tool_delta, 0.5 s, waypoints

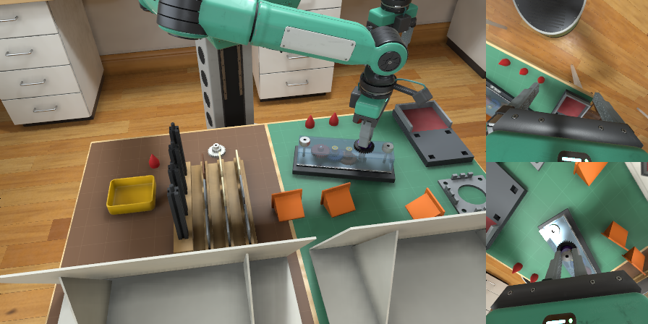R 245 581 688, 0 100 0, -49 -1 -87, 21. L 339 520 945, 0 100 0, 90 0 43, 110. Camera 673, -3 68 73, 100 5 0

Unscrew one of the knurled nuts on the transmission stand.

R501500500500500369479 L500500500500500500500
